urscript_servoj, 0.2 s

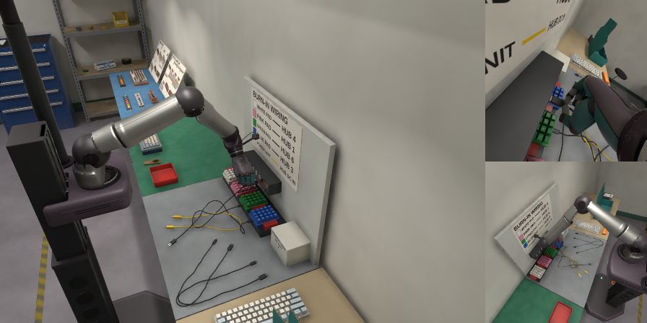R joints 6 69 33 77 101 -77 -26, 617 3 963, 13 -9 -99, -6 -99 9, 0, tips 18 36 106, 19 51 108, 7 43 71, -10 40 63, -22 40 57. Torso joints 856. Base. Camera 150 -1076 1838, 31 78 -54, 92 -38 -2
servoj([0.1008, 1.2083, 0.5780, 1.3391, 1.7668, -1.3511, -0.4601])
rq_move(255)
set_thumb([0.018, 0.036, 0.106])
set_index([0.019, 0.051, 0.108])
set_middle([0.007, 0.043, 0.071])
set_ring([-0.010, 0.040, 0.063])
set_little([-0.022, 0.040, 0.057])
set_torso([0.856])
set_base([0.000, 0.000, 0.0000])

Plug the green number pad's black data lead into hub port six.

servoj([0.0967, 1.2163, 0.5783, 1.3162, 1.7681, -1.3547, -0.4734])
rq_move(254)
set_thumb([0.018, 0.041, 0.104])
set_index([0.020, 0.047, 0.106])
set_little([-0.021, 0.040, 0.057])
